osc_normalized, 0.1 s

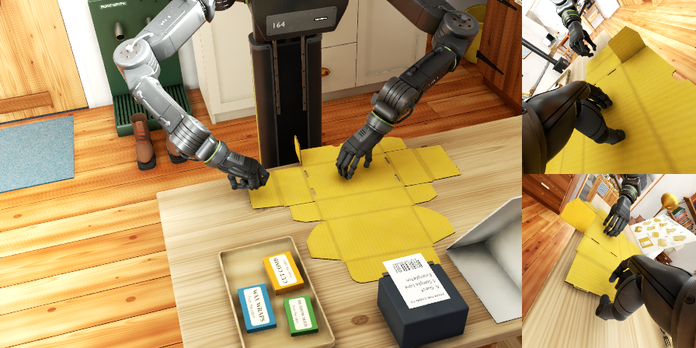R 537 -230 17, 4 14 -99, 27 95 14, 15, tips 14 20 90, 15 58 92, 5 37 63, -8 34 56, -18 33 50. L 522 27 15, 1 0 -100, -19 98 0, 48, tips 13 -9 104, 18 -69 105, 4 -71 105, -10 -73 102, -23 -74 92. Base. Camera 1597 -350 896, -78 11 -62, 19 98 -7

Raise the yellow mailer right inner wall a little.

[0.005, 0.002, -0.056, 0.000, 0.000, 0.000, 0.63, 0.000, 0.000, 0.000, 0.000, 0.000, 0.000, 0.000, 0.000, 0.000, 0.000, 0.000, 0.000, 0.000, 0.000, 0.000, 0.006, 0.019, 0.000, 0.000, 0.000, 0.000, -0.25, 0.000, 0.000, 0.000, 0.000, 0.000, 0.000, 0.000, 0.000, 0.000, 0.000, 0.000, 0.000, 0.000, 0.000, 0.000, 0.000, 0.000, 0.000]
